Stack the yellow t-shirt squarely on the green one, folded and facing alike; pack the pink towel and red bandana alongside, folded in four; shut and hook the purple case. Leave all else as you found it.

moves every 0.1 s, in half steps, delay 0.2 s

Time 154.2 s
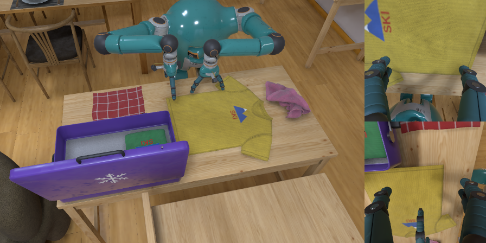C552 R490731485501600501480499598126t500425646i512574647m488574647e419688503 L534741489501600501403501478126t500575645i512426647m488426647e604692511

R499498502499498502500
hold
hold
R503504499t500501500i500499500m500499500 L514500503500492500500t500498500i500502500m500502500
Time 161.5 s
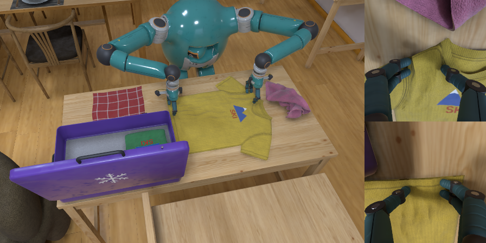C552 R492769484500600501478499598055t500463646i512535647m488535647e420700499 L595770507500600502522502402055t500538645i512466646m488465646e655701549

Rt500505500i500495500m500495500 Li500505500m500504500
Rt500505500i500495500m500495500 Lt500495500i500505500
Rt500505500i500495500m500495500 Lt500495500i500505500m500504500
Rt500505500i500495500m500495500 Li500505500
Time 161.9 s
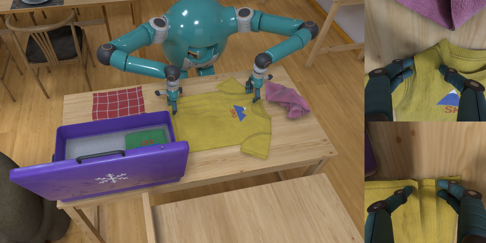C552 R492769484500600501478499598046t500467646i512530647m488531647e420700499 L595770507500600502522502402048t500535645i512471646m488469646e655701549

Rt500505500i500495500m500495500 Lt500495500i500504500m500504500
Rt500505500i500495500m500495500 Li500505500m500504500
Rt500505500i500495500m500495500 Lt500495500
Rt500505500i500495500m500495500 Li500505500m500504501
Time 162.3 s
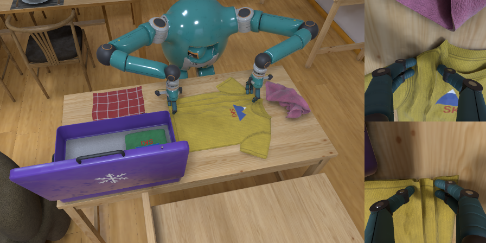C552 R492769484500600501478499598037t500471646i512525647m488526647e420700499 L595770507500600502522502402040t500531645i512476646m488472646e655701549

Rt500505500i500495500m500495500 Lt500495500i500505500
Rt500505500i500495500m500495500 Lm500504500
Rt500505500i500495500m500495500 Lt500496500i500505500m500505500
Rt500505500i500495500m500495500 L500506500t500496500i500505500
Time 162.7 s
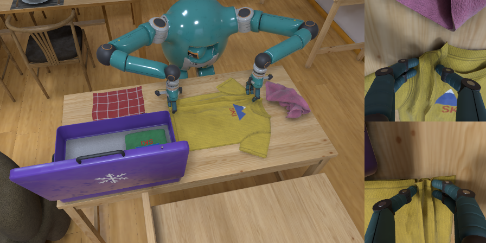C552 R492769484500600501478499598027t500476646i512520647m488521647e420700499 L595770507500600502522502402032t500528645i512480646m488476646e655701549

Rt500505500i500495500m500495500 Lt500496500i500505500m500504500
Rt500505500i500495500m500495500 Lt500496500i500505500m500504500
Rt500505500i500495500m500495500 Lt500496500i500505500m500504500
Rt500505500i500495500m500495500 Lt500496500i500505500m500504500
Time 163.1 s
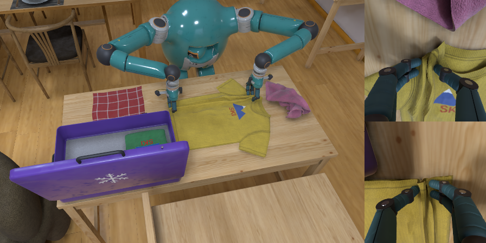C552 R492769484500600501478499598016t500481645i512514647m488515647e420700499 L595770507500600502522502402024t500524645i512485647m488481646e655701549

Rt500505500i500495500m500495500 Lt500496500i500505500m500504500
Rt500505500i500495500m500495500 Lt500496500i500505500m500504500
Rt500505500i500495500m500495500 Lt500496501i500505500m500504501
Rt500505500i500494500m500495500 Lt500496501i500506500m500504501
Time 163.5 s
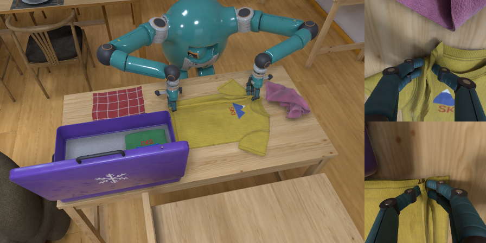C552 R492769484500600501478499598006t500486645i512510647m488510647e420700499 L595770507500600502522502402016t500521645i512490647m488485646e655701549

Rt500500499i500494500m500494500 Lt500495500i500506500m500504500
Rt500500499i500498499m500494499 Lt500494500i500506500m500505500
Rm500493499 Lt500496500i500506500m500506500
Rt500508497i500493497m500494497 Lt500499499i500505499
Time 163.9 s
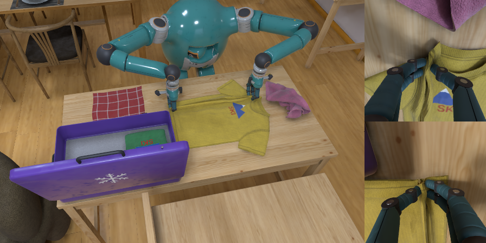C552 R492769484500600501478499598003t500486646i512507648m488507648e420700499 L595770507500600502522502402008t500517646i512495647m488489647e655700549

Rt500520491i500484493m500486493 Lm500506500
Rt500530483i500476487m500479487 L502508501t500499499i500503499m500507499
Rt500532481i500475486m500476486 Lm500507499
Rm500477486 Lt500489496i500509496m500508496
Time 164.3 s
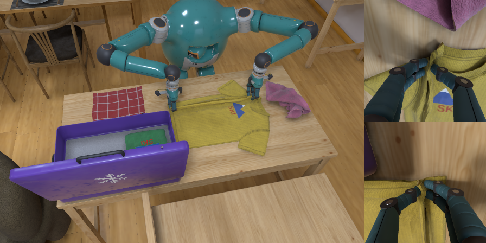C552 R492769484500600501478499598000t500487645i512505646m488504647e420700499 L595770507500600502522502402006t500518646i512497648m488493647e655700549

Lt500477489i500518490m500516491
Lt500466481i500526484m500524485
Li500526484
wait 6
R499496497 L503494499
R500486496 L503482497500500500500
R502470490 L505468493498500499500
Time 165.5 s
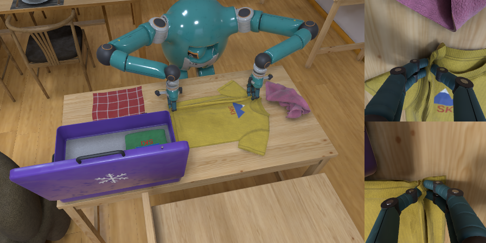C552 R492769484500600501478499598000t500489645i512504646m488504646e420700499 L595770507500600502522502402003t500518645i512499647m488496646e655701549

R505460487 L508456490
R506456483498500499500 L510452485498500499500
R507456481 L509452482
R506456479 L510456480498500499500
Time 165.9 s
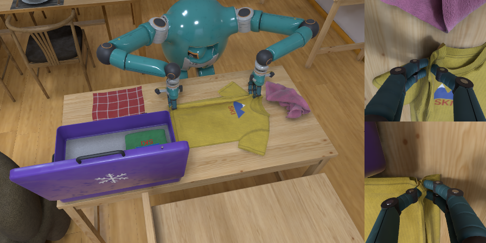C552 R492763482499600501478499598000t500489645i512504646m488504646e420699499 L596764506500600501522501402003t500518645i512499647m488496646e655698550

R507456475498500499500 L510456478
R506458474496500499500 L509458476498500499500
R507460471 L506458472496500499500
R506462468 L507460471
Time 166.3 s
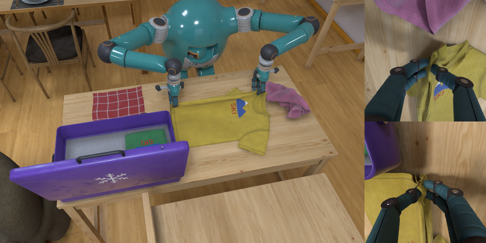C552 R494754477500600500478500598000t500489645i512504646m488504646e422696498 L598754501500600500522500402003t500518645i512499647m488496646e654695550

R508462469498500499500 L508462469498500499500
R508462469 L507462466
R507464466496500500500 L507464464496500499500
R507466464 L509466465e489484489
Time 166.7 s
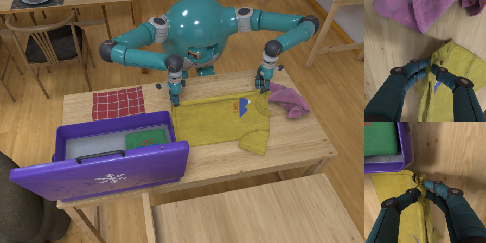C552 R495745471501600498478502598000t500489645i512504646m488504646e425694497 L600745495501600498522498403003t500518645i512499647m488496646e652693548

R508466462e518486492 L507468464496500499500
R509468460496500499500e520484493 L508468462496500499500
R509470460494500498500 L509470460496500499500
R507474460494500500500 L509472459494500500500
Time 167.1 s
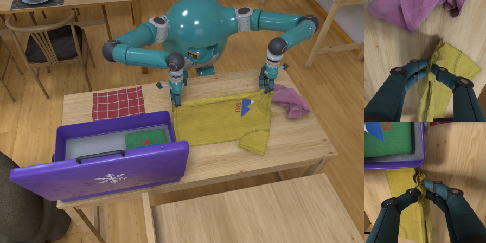C552 R497738463501600497478504597000t500489645i512504646m488504646e429691495 L601738487501600496522496403003t500518645i512499647m488496646e649690544

R509472459494500500500 L509472459494500500500
R509474459494500500500 L511474459494500498500
R508476456494500498500 L510476457494500498500
R508480456494502498500 L509480454494500498500
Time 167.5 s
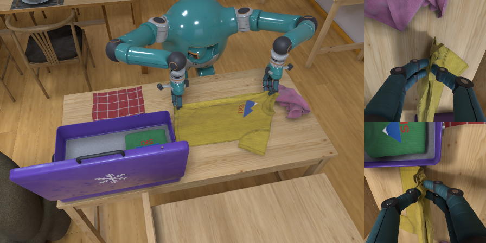C552 R499731454502600493478507597000t500489645i512504646m488504646e434689493 L603732478502600493522493403003t500518645i512499647m488496646e646688540

R508484456494500500500 L510482457492500499500
R507488464494500500500 L509486465
R506492474 L506492474496500499500
R503496486 L503496486
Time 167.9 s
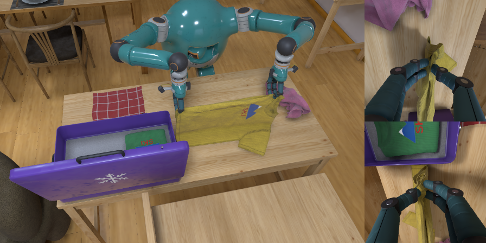C552 R501727445503599489478511597000t500489645i512504646m488504646e439688490 L605727469503599489522489403003t500518645i512499647m488497646e642687536

hold
hold
hold
R498500499
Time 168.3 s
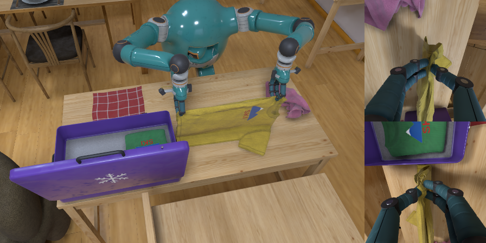C552 R502726441503599488479513597000t500489645i512504646m488504646e441688489 L606726465503599488522487403003t500518645i512499647m488497646e641687534

hold
hold
hold
hold
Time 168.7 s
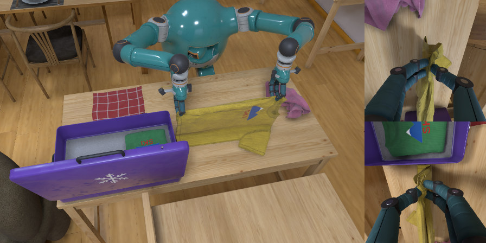C552 R502726441503599487479513597000t500489645i512504646m488504646e441688490 L606726465503599487522487403003t500518645i512499647m488497646e641687534

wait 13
R498506506498500499500 L498506506498500499500
R498512512 L498514512
R497520520496500499500 L497520518496500500500
R494526526496500500500 L495524524
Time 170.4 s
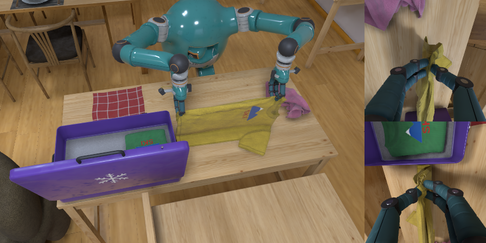C552 R501727442503599487478514597000t500489645i512504646m488504646e440688490 L606727466504599487522486403003t500518645i512499647m488497646e641687535

R494528528 L494526528498502499500
R494528528498500499500 L494528528498502499500
R494528528496500499500 L494528528496500500500
R494526528 L494526528
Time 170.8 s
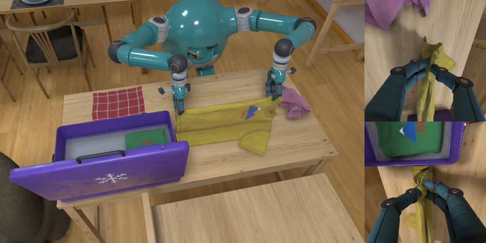C552 R501732447503599484479516596000t500489645i512504646m488504646e436690491 L605732471504599485521484404002t500517645i512499647m488497646e645689538

R494526528 L496526528e516500521
R494528528498500499500 L494526526498500499500
R494528528 L494528528
R491528529 L494528528
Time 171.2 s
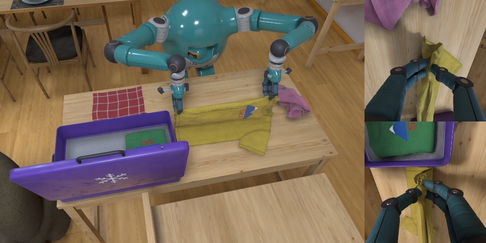C552 R499738453504598482479518596000t500489645i512504646m488504646e431692494 L603738477504598482522482404002t500517645i512499647m488497646e649691543

R492526527 L496526528
R494526528498500499500 L496526528498500499500
R494526528 L494528528
R494526528 L494528528
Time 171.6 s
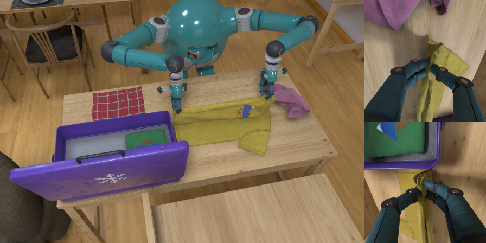C552 R498744459504598481479519596000t500489645i512504646m488504646e426694496 L602744483504598482522481404002t500517645i512499647m488497646e651692546

R492528527 L494526528
R492526527498500499500 L494526528
R493526529 L494526528498500499500
R493526529e488500510 L495526530
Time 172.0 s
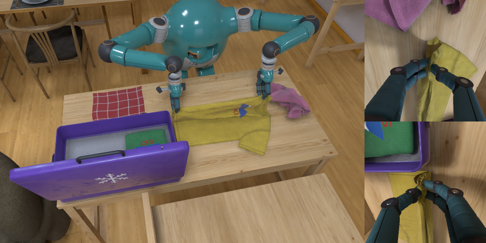C552 R496749465504598481479520596000t500489645i512504646m488504646e423695498 L601749489504598481522480404002t500517645i512499647m488497646e653693549

R493526529e488498510 L495526530
R494524528498500499500 L494526528497500501500
R491524529 L493526529
R491524529 L493526529
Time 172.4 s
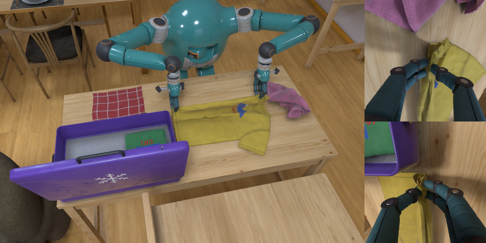C552 R495755472505598480479521595000t500489645i512504646m488504646e420696500 L599755495505598480521479405002t500517645i512499647m488497646e655695552

R491526529 L493524529
R491524529 L493524529
R492524531 L492524531
R492524531 L493524529
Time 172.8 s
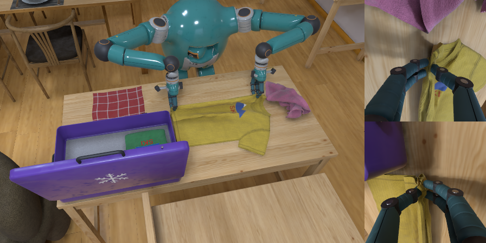C552 R493761478505598479479522595000t500489645i512504646m488504646e417697502 L597761502504598479522478405002t500518645i512499647m488497646e657696554

R491524529 L493524529
R491522529 L493522529
R493518525 L494518526e500498504
R495512518 L495512518
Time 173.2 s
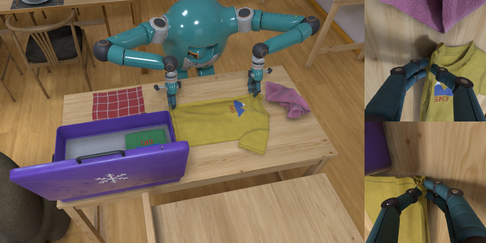C552 R492766484505598479479522595000t500489645i512504646m488504646e415698504 L596766508504598479522478405002t500518645i512499647m488497646e658698556

R496506509 L498506510
hold
hold
hold
